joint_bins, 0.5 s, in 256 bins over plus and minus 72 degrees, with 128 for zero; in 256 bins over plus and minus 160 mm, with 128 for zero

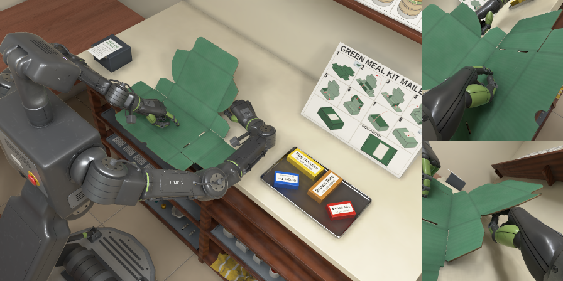R joints 57 25 -44 42 127 -65 -89, 637 -128 883, 21 62 -76, 24 72 65, 0, tips 33 78 95, 28 110 122, 6 40 64, -10 37 59, -22 37 55. L joints 66 37 -88 123 27 -66 66, 432 25 849, 12 -9 -99, -87 47 -15, 0, tips 33 -78 95, 29 -111 121, 5 -41 64, -10 -38 59, -22 -38 55. Torso joints 387. Base. Camera -288 -831 2084, 50 42 -76, 68 -73 5

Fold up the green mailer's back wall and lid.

138 134 111 146 120 113 142 0 128 128 128 128 129 128 128 128 128 128 128 128 128 128 128 127 128 128 129 124 127 130 0 128 128 128 128 130 128 128 128 128 128 128 128 128 128 128 128 128 128 128
